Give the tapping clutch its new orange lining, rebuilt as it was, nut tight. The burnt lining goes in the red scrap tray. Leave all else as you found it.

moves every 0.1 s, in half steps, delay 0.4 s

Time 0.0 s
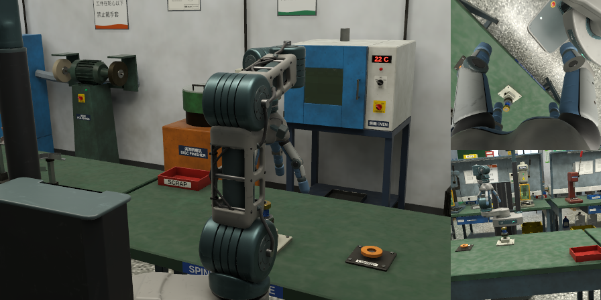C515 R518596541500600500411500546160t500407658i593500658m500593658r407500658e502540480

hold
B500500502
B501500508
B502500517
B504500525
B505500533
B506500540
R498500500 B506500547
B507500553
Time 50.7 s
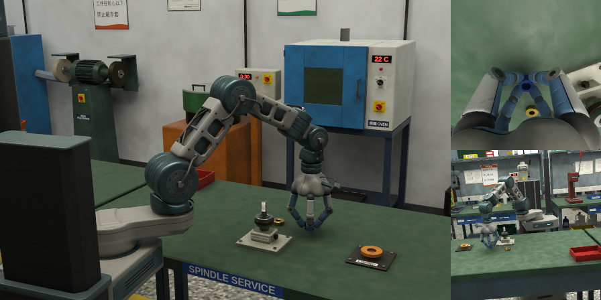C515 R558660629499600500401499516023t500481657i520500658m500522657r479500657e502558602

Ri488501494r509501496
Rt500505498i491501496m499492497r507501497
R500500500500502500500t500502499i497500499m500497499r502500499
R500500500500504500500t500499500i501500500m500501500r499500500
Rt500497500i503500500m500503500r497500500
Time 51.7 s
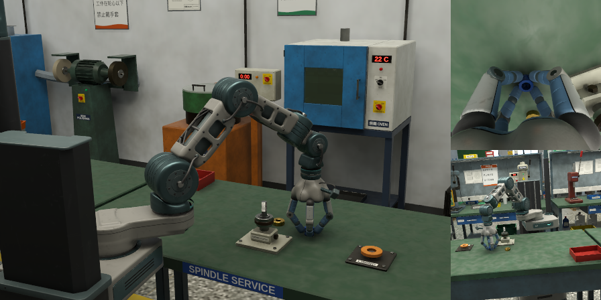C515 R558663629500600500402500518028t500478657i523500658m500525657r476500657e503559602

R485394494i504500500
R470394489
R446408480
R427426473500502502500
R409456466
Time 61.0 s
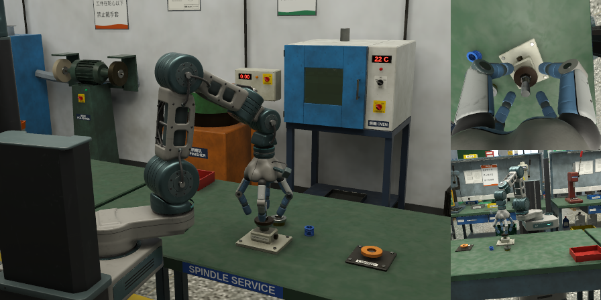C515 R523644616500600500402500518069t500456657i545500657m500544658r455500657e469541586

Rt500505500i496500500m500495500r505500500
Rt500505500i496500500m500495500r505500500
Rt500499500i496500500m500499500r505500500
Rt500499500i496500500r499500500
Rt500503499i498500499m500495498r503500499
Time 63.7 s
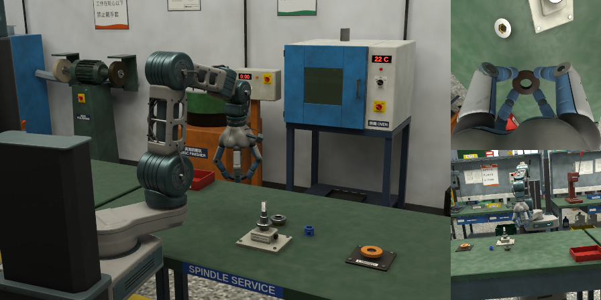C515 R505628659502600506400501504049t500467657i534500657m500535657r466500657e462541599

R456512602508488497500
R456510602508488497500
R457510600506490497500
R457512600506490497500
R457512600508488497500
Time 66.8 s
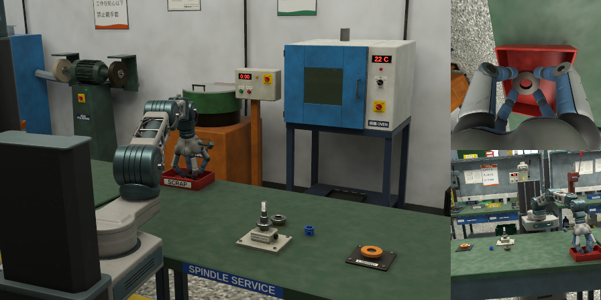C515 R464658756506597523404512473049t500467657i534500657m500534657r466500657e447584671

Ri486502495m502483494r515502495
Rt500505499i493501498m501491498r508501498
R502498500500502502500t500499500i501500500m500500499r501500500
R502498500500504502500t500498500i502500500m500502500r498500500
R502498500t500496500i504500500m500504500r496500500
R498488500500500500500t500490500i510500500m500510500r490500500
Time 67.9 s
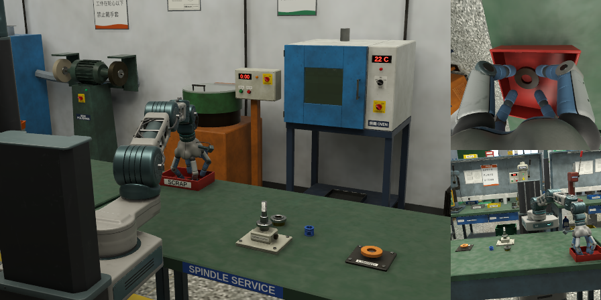C515 R464659756505597524404511474065t500458657i541500657m500542658r458500658e447585671

R564470417496506503500
R569478410496508503500
R570484406496508503500
R570488406497510505500
R572490403495512505500
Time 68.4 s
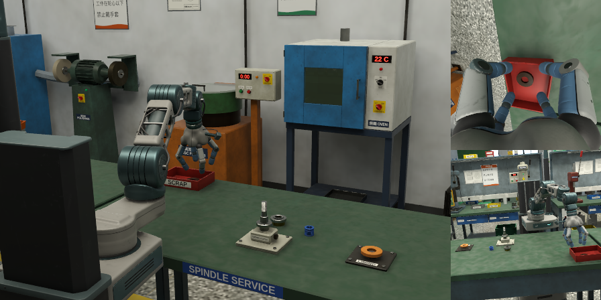C515 R473645745505597523404512474076t500452657i547500657m500547658r452500658e452570662

R574492403495514505500
R575494401495516505500
R577496398495516505500
R577498398495516505500
R577498398494516503500
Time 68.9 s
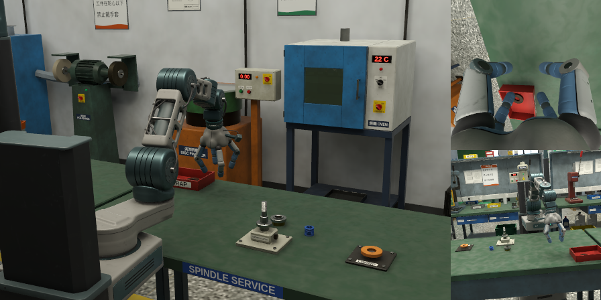C515 R491642720504598521402508483076t500452657i547500657m500547658r452500658e462556644

R578498396494516503500
R578500396494516503500
R580500396495516505500
R578500396495516505500
R578500396494516503500
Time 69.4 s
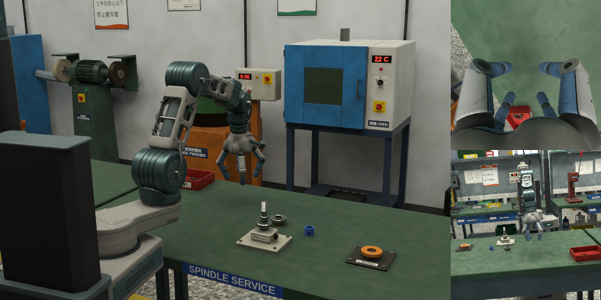C515 R511641693504599516400504498076t500452657i547500657m500547658r452500658e471550628

R578500396494516503500
R577500398494516503500
R579502398494516503500
R577502398496516501500
R575502399496516501500
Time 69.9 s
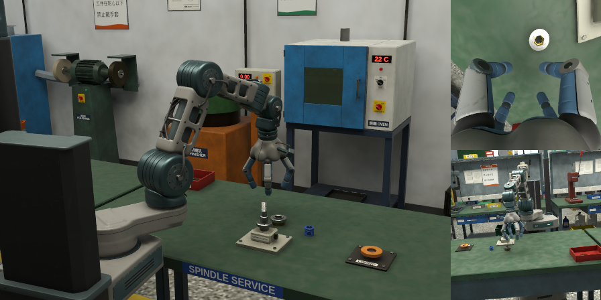C515 R532641665502599512401501512076t500452657i547500657m500547658r452500658e480548614

R575502401494516503500
R574504403494516503500
R574506405494516501500
R572506405496514501500
R572508405496514501500
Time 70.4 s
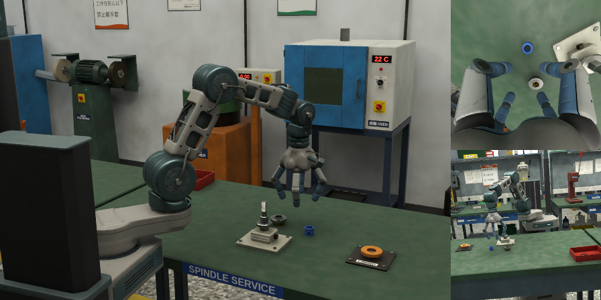C515 R553641637502600508404499527076t500452657i547500657m500547658r452500658e491550603

R572510405496514501500
R569512410496514501500
R567514412496512501500
R563520415496510499500
R560526419
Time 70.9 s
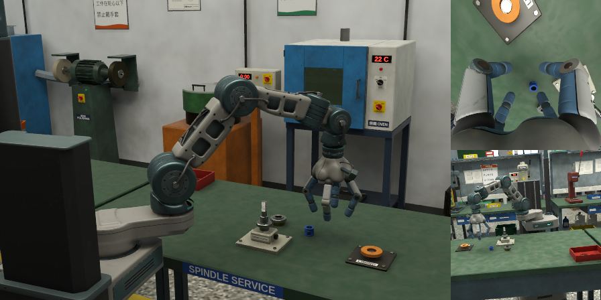C515 R572643612500600503408499540076t500452657i547500657m500547658r452500658e504556593

R547530438498504498500
R529532465
R510526488500502500500
hold
R502502500
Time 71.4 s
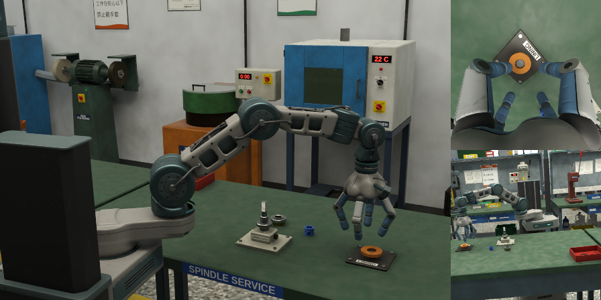C515 R589648589500600501412499548076t500452657i547500657m500547658r452500658e517569583

hold
hold
R502514502t500505500i496500500m500495500r506500500
R507528503
R509536503t500505500i496500500m500495500r506500500
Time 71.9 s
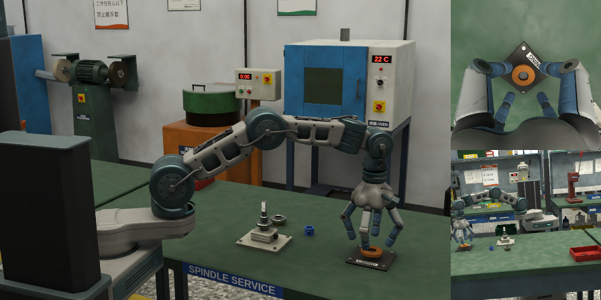C515 R591652586499600500413499549076t500452657i547500657m500547658r452500658e521575580

R506534501t500505500i496500500m500495500r506500500
R502524500t500505500i496500500m500495500r506500500
R500514500t500505500i496500500m500495500r506500500
Rt500505500i496500500m500495500r506500500
Rt500505500i496500500m500495500r506500500
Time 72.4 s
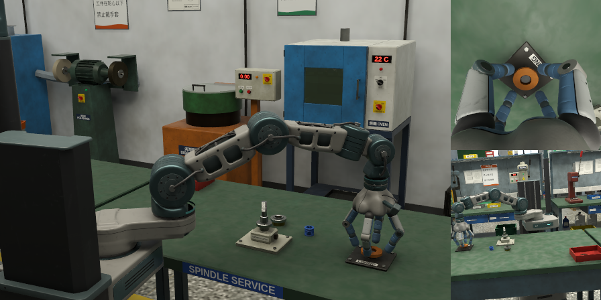C515 R593658586499600500413499549066t500458657i544500657m500543658r458500658e522578581

Rt500505500i496500500m500495500r506500500
Rt500501500i499500500m500498500r502500499
Rt500504498i494500498m500493497r508500497
Rt500508497i488500496m500486495r514500495
Rt500511496i484500495m500483494r517500493
hold
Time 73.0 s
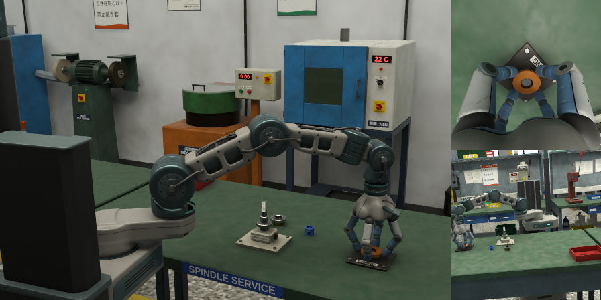C515 R593661586500600500413499549053t500465658i538500658m500536658r466500658e523579581

R500496500r516500494
R500478500t500509497
R496454501
R483428507
R466412516
R439418526
R418434533
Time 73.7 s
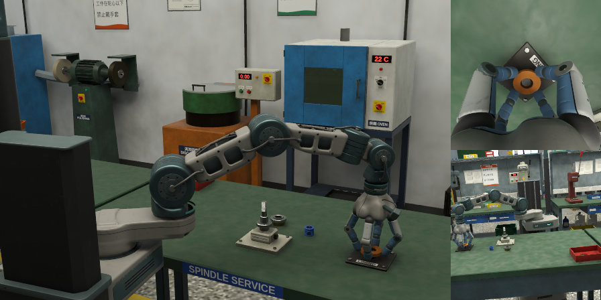C515 R593659587499600500413499549050t500466657i537500657m500535657r468500657e523579581

R405448540
R399460543
R396470543
R394476545
R394478545
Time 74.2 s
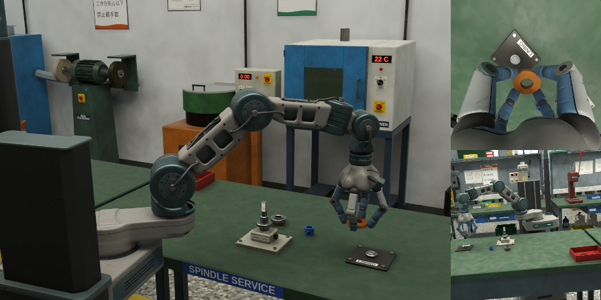C515 R581640591500600501413500549050t500466657i537500657m500535657r468500657e511561583

R394480545
R394482543
R394482543
R398486543
R409496539
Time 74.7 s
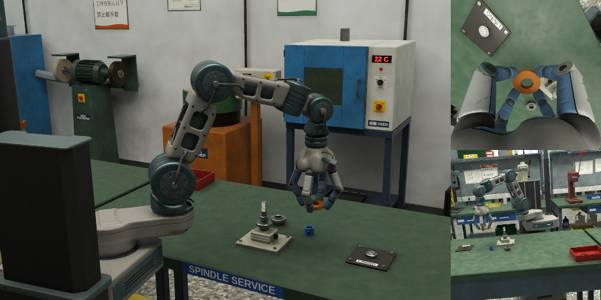C515 R554632603501600500413500549050t500466657i537500657m500535657r468500657e486545588

R437512526
R468524515
R491518506
R498506502
hold
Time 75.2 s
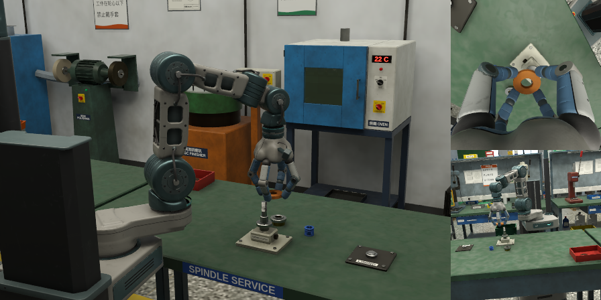C515 R527628614501600500413500549050t500466657i537500657m500535657r468500657e463540589

R500500500
R500502500
R502508502
R502518502
R502530502
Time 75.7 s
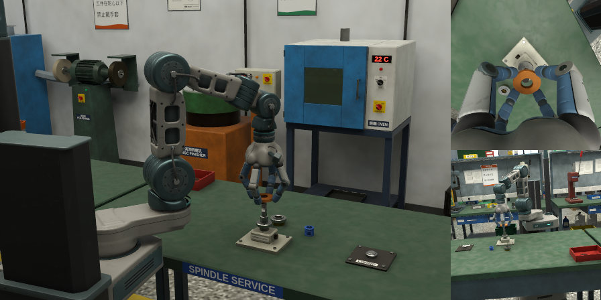C515 R523632616500600500413499549050t500466657i537500657m500535657r468500657e461540589

R500538502
R500546500
R500550500
R500542500
R500532500
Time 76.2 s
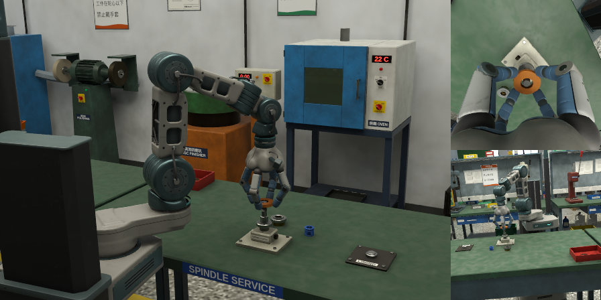C515 R523636616499600500413499549050t500466657i537500657m500535657r468500657e463540590

R500522500500500498500
R500518500
hold
hold
R500500500
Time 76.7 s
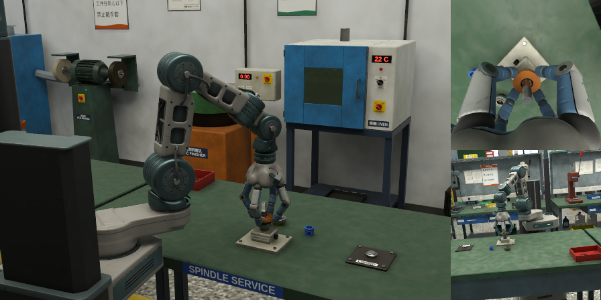C515 R523647616499600500413499549050t500466657i537500657m500535657r468500657e469541592

Rm501484494r515500494
Rt500507498i488500496m501488496r511500496
R500500500500502500500t500502499i496500499m500496499r504500499
R500500500500504500500t500499500i501500500m500501500r499500500
R500500500500504500500t500497500i503500500m500503500r497500500
R500496500t500495500i505500500m500505500r495500500
R500478500500498500500t500491500i509500500m500509500r488500500
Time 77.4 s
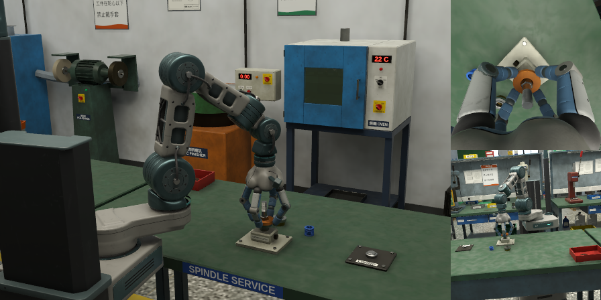C515 R523649616500600500413500549050t500466657i537500657m500535657r468500657e470541593

R500458500500496500500i506500500m500507500r491500500
R500440500500496500500t500496500i502500500m500504500
R500430500
R503424504
R506430515
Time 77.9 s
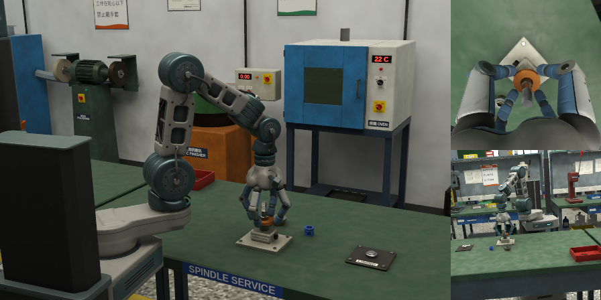C515 R523647616500600500414500550062t500460657i543500657m500541658r461500658e469541593

R518462546
R528498574
R537526593
R538538595
R535550590
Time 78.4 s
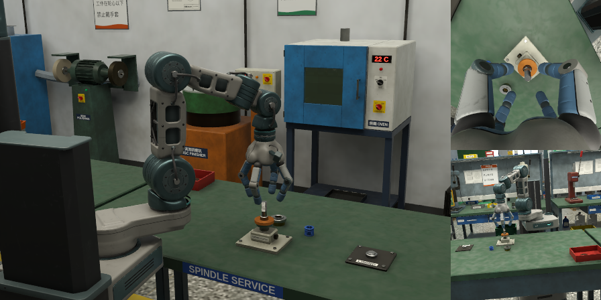C515 R524629617500600500413500549070t500456657i545500657m500545658r455500658e462540589

R531562582
R525574565
R517580544
R510568523
R503548508
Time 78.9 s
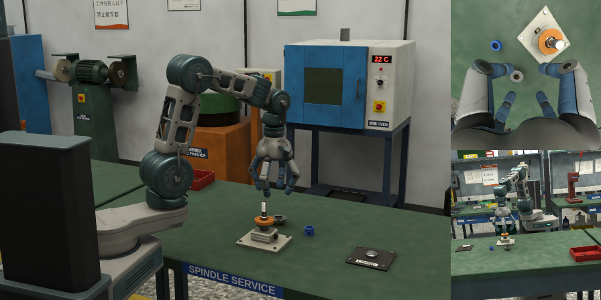C515 R533635640499600500413500549070t500456657i545500657m500545658r455500658e476544604

R500524500
hold
hold
R500500500
R500502500t500504500i496500500m500495500r505500500
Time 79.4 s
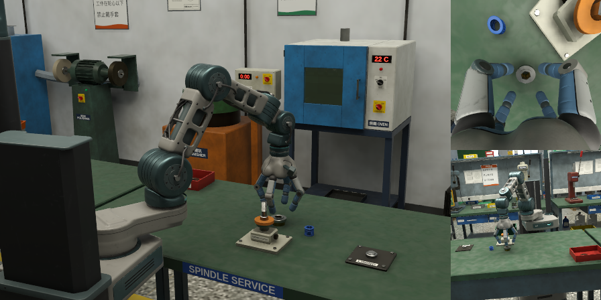C515 R537652650499600500413500549070t500456657i545500657m500545658r455500658e486551614

R500514500
R498526500t500504500i496500500m500495500r506500500
R498534502t500504500i496500500m500495500r506500500
R500534502t500504500i496500500m500495500r505500500
R500526500t500504500i496500500m500495500r505500500
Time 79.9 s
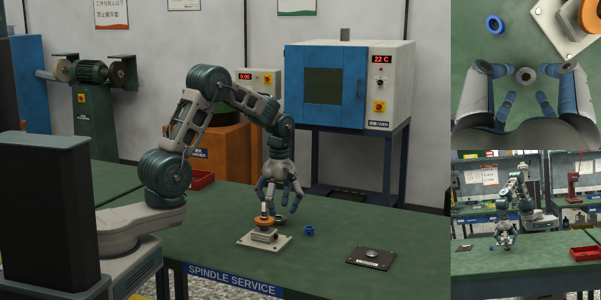C515 R537654650500600500413500549066t500458657i544500657m500543658r457500658e486551614

R500514498t500504500i496500500m500495500r505500500
Rt500504500i496500500m500495500r505500500
R500502500t500504500i496500500m500495500r502500500
Rt500504501i496500501m500499500r500500499
Rt500499500i496500500
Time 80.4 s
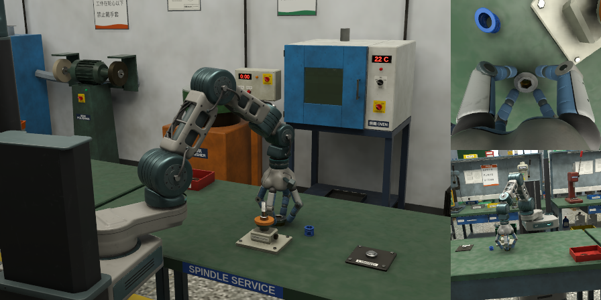C515 R537661650500600500413500549052t500464657i538500657m500535658r465500658e489554617

Rt500502499i497500499m500494498r506500498
Rt500507497i491500496m500486495r513500496
Rt500511496i485500494m500481493r519500494
Rt500511496i485500494m500482493
R500496500i485500494
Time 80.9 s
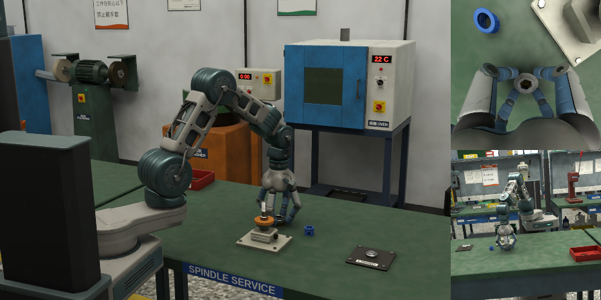C515 R537662650500600500413500549048t500467658i533500658m500533658r467500657e489554617

R500478500
R500456500
R500426498r517500493
R497404494
R493394483
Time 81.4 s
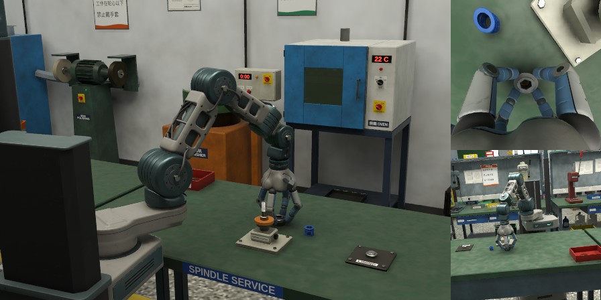C515 R537661650500600500413500549044t500468657i532500657m500531657r469500657e489554617

R487396470
R479410447
R472428428
R465456410
R462482401
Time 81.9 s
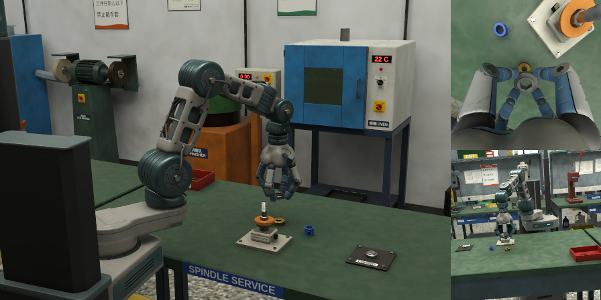C515 R536639648500600500413500549044t500468657i532500657m500531657r469500657e482548611

R462502401
R466512412
R477522443
R487528472
R497520492
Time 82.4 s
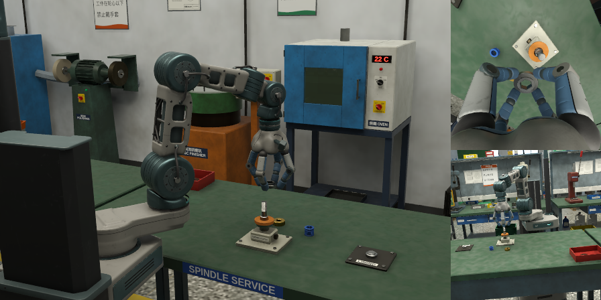C515 R527627626500600501413500549044t500468657i532500657m500531657r469500657e467541595

hold
R500500500
hold
R500502500
R500510500500498500500
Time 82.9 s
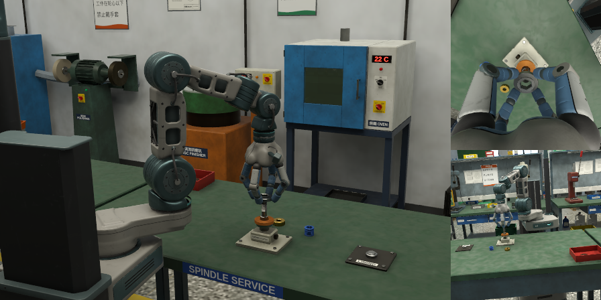C515 R523632616500600500413500549044t500468657i532500657m500531657r469500657e462540588

R500520500500494500500
R500536500500490500500
R500548500500490500500
R500548500
R500538500
R498528500
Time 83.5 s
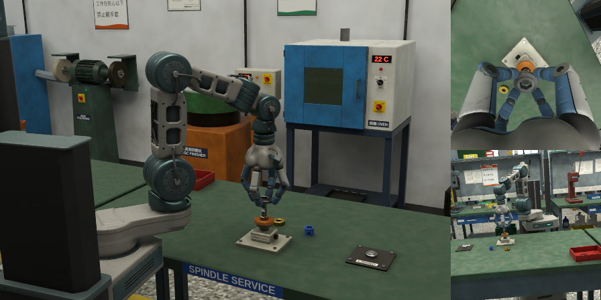C515 R523634616500600500412500547044t500468657i532500657m500531657r469500657e463540589

R500522500
hold
hold
hold
R500500500500502500500t500505498i492500497m500491497r508500497
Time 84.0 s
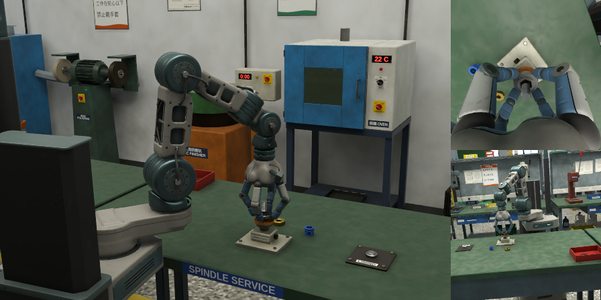C515 R523645616500600500410500543044t500468657i532500657m500531657r469500657e468541591

R500500500500504500500t500501500i501500500m500501500r501500500
Rt500498500i502500500m500502500r498500500
R500494500t500496500i504500500m500504500r496500500
R500478500500498500500
R500460500500496500500t500499500i501500500
